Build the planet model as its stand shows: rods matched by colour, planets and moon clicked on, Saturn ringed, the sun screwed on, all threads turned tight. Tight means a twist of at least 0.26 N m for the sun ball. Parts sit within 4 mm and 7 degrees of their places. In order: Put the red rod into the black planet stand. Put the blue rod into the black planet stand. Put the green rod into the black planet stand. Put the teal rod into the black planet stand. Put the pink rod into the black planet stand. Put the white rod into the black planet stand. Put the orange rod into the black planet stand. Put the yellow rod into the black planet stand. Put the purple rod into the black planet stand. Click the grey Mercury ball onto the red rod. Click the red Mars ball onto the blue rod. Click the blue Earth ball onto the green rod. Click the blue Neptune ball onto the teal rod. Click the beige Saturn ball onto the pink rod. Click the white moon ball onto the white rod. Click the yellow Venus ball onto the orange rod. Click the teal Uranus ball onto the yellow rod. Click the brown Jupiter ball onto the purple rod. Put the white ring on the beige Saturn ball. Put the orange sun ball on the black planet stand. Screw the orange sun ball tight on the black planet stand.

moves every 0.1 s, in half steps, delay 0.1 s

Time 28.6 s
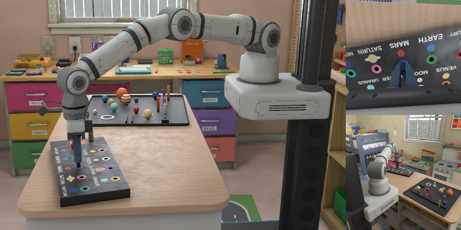C517 R432625547500600500479500598010e502535599

R502528501500500500500
R502530501
hold
hold
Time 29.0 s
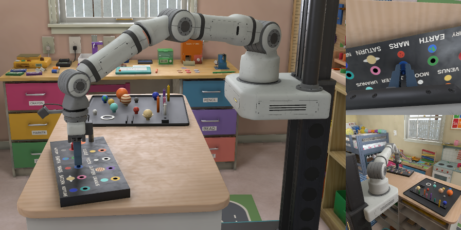C517 R432627547499600499479500598010e502536599

hold
R501526502
R501532502
R501530502
hold
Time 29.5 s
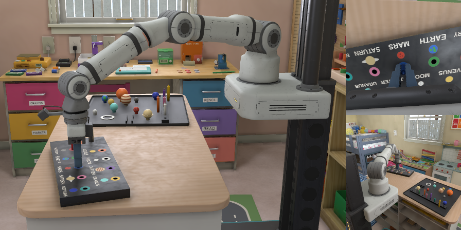C517 R432629547500600499479501598010e502537599

hold
R502514501502500499514
R502504501
R502502501
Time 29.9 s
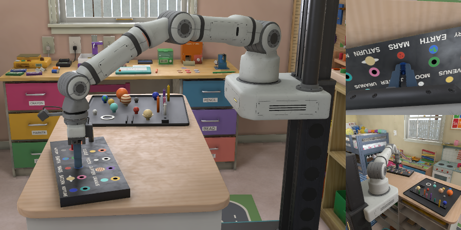C517 R432629547500600500479500598015e502537599

R500498500
hold
R500500500
R500492500
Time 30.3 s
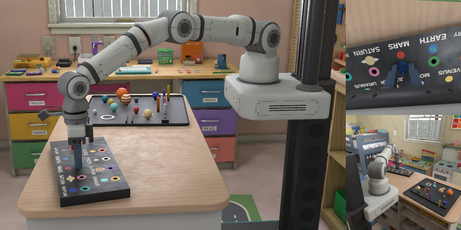C517 R432628547500600500479500598024e502537599

R501478502
R503462505
R507450517
R517450541
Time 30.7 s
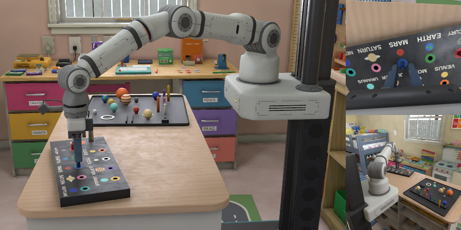C517 R433620550500600500479500598024e503529600

R528456567499502498504
R537468587
R540480597500502500500
R543490600500502500500
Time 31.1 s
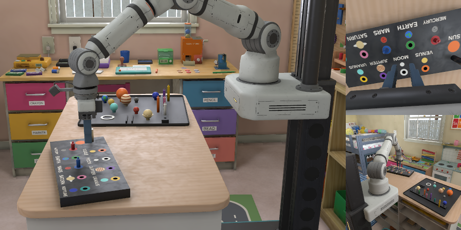C517 R441613568500600499481500598028e506507609

R543494602
R543498602502502499500
R543498602502502499500
R543498602
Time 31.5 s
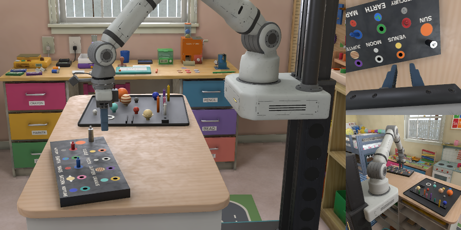C517 R449612587499600500482500598028e510492620

R543498600500502500500
R543500600
R543500600501502498500
R542498603501502498500
